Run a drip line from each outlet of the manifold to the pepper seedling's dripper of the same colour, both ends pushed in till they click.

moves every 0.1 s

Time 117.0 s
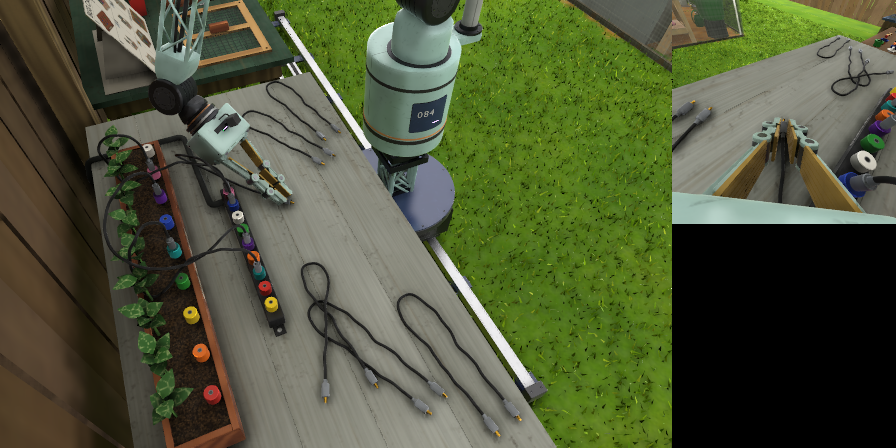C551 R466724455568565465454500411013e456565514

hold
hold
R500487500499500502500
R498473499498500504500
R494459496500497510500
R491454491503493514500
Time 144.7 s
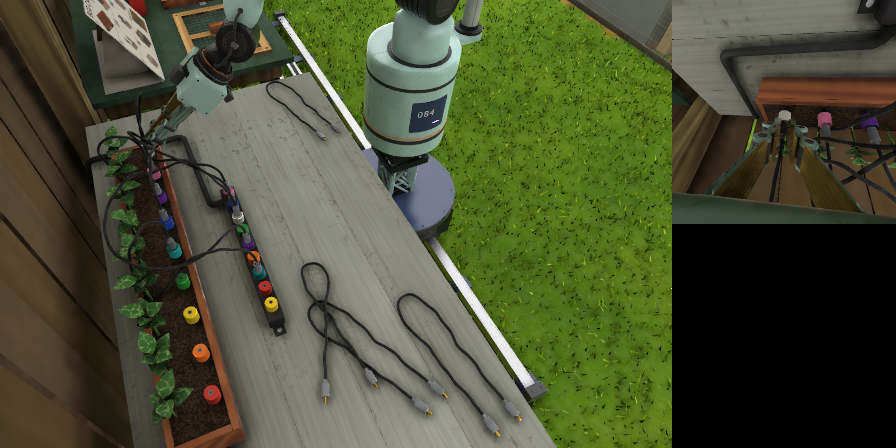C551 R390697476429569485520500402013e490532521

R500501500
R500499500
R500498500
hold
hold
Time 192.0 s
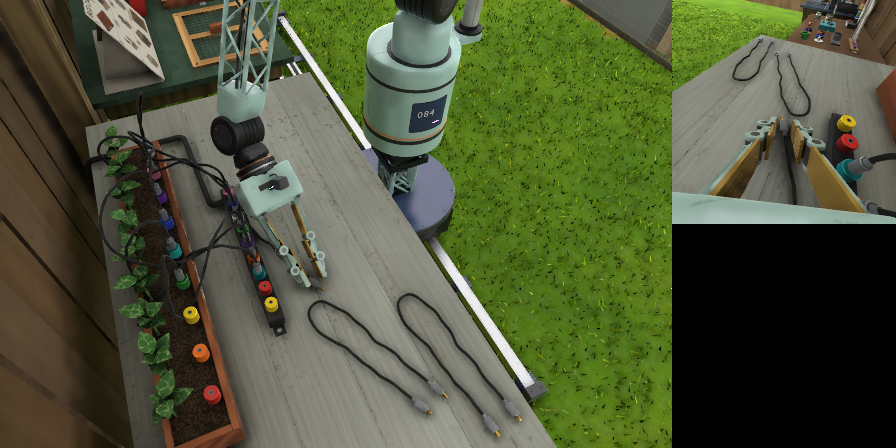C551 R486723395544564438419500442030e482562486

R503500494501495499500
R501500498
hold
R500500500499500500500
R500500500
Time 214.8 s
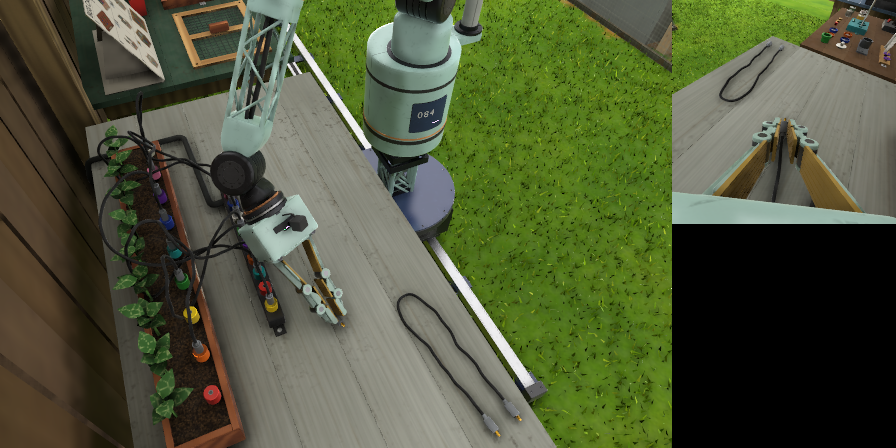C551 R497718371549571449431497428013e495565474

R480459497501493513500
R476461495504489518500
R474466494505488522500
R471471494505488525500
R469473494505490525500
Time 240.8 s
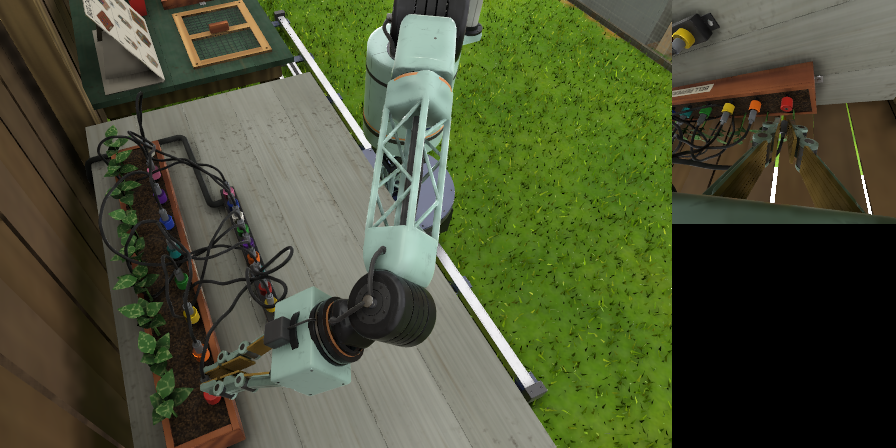C551 R452689324423564500500500400013e538601435

R499514500
R500509500
R500507500
R500507500500500499500
R500508500
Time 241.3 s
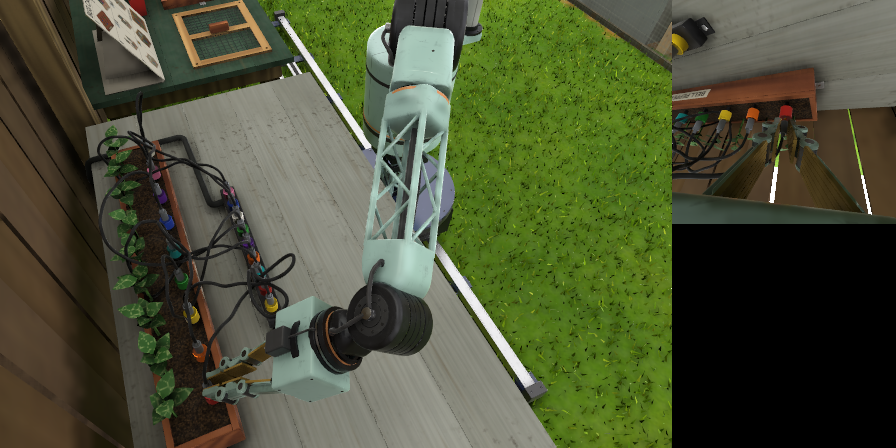C551 R451694323423564500500500400013e538604434

R500510501
R500512501
R500513501
R500513501
R499511501
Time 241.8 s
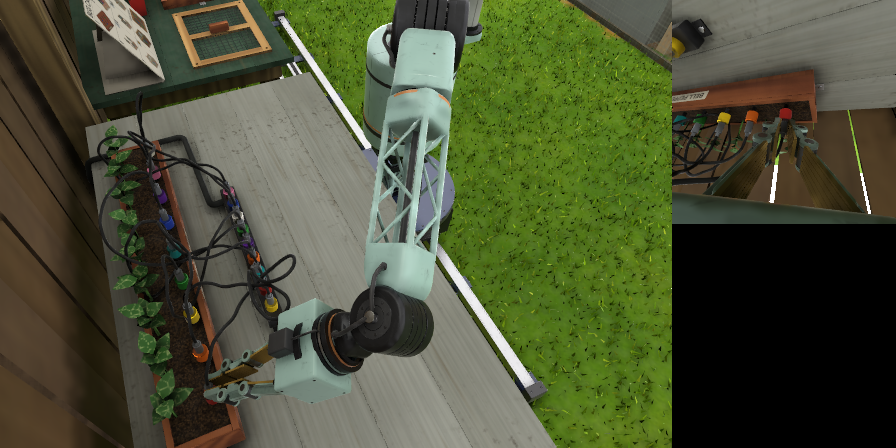C551 R451696323422563500500500400013e538605434

R499506501
R499503501
R499501501
R499499501
hold
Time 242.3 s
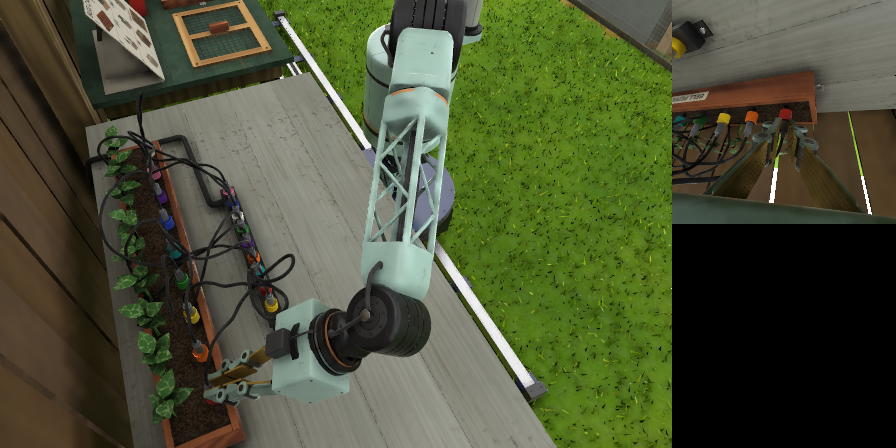C551 R451696323424565500500500400012e537605434

hold
R500499501
hold
hold
R500500500500500500500
hold
hold
hold
R500500500500500500514
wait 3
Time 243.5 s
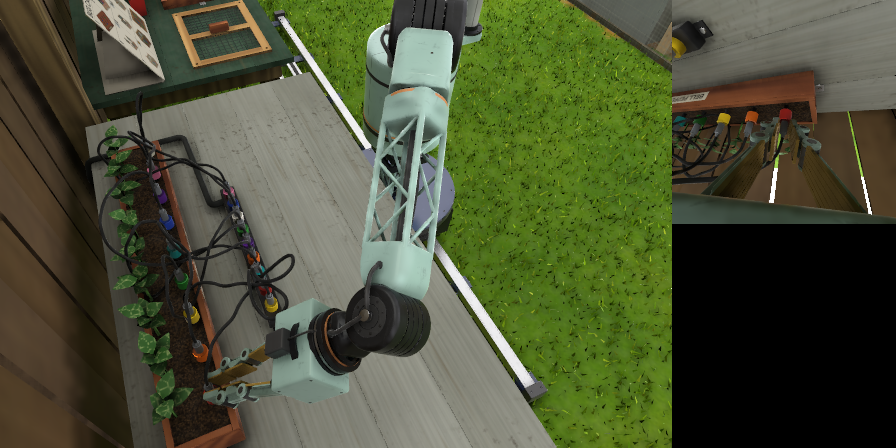C551 R451696323424565500500500400026e537605434

hold
hold
R503497501
R509491501
R518484501500501500500
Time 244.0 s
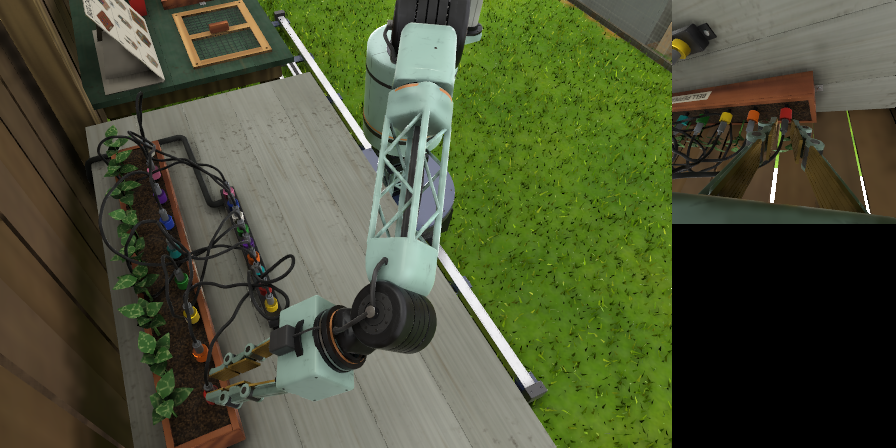C551 R454693324424565500500500400027e538603434

R526479502
R532475503
R535472505501500500500
R536473505
R537473507
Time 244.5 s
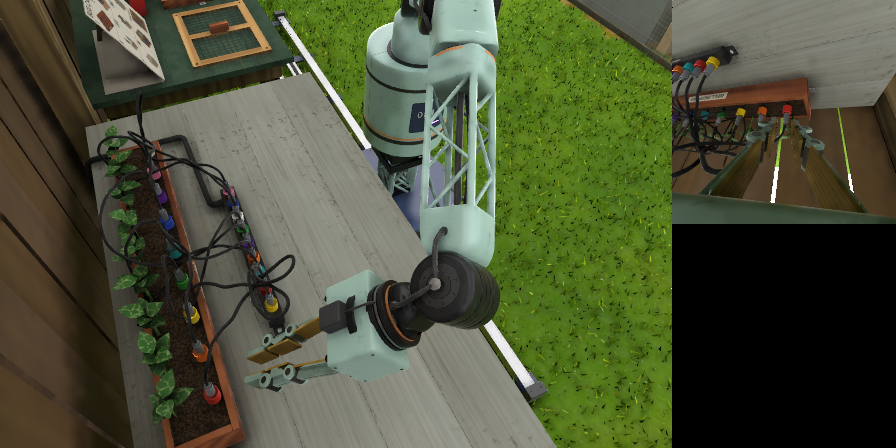C551 R472679325423564499501500400027e549592438

R536473508501501500540
R537474510501501500540
R535476511501501499540
R531480510501501499540
R524484508501501499540
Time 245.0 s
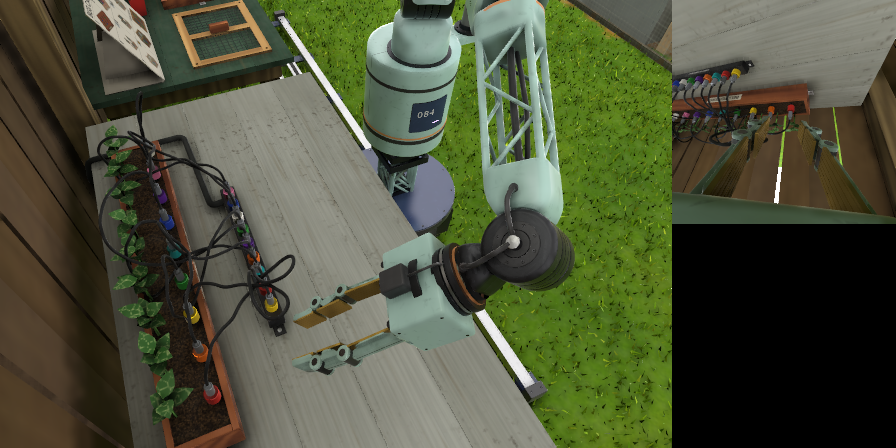C551 R491667330423564499501500400065e560579444

R518489506501501500530
R510493504
R504499501
hold
hold
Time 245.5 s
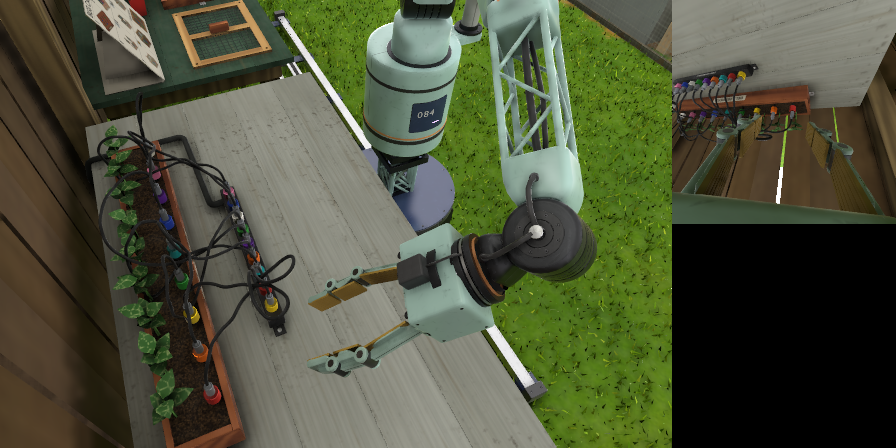C551 R495664332423564500500501400088e563576445

hold
hold
hold
hold
hold
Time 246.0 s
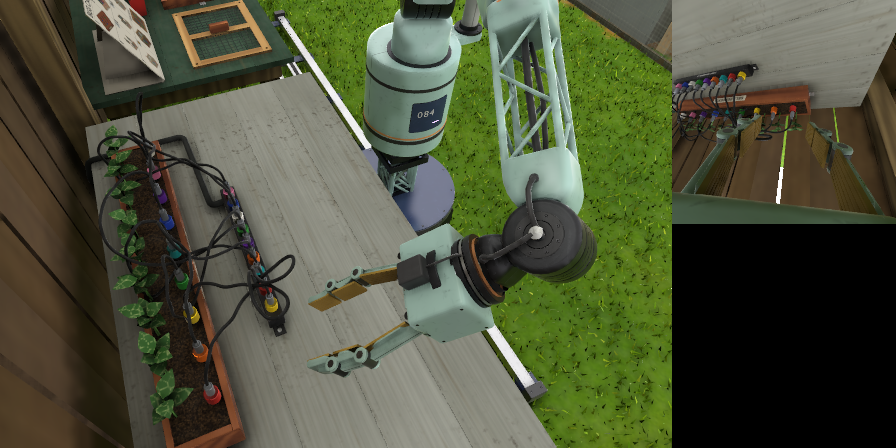C551 R495664332423564500500501400088e563577445

hold
hold
hold
hold
hold
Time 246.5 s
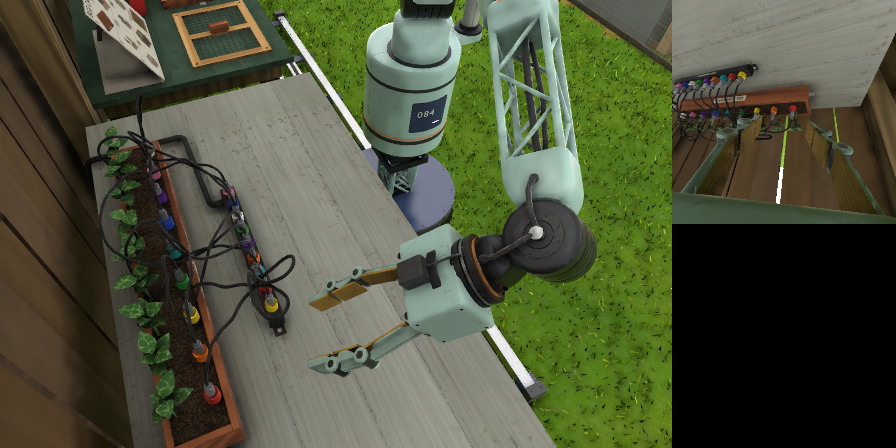C551 R495664332423564500500501400088e563577445

done
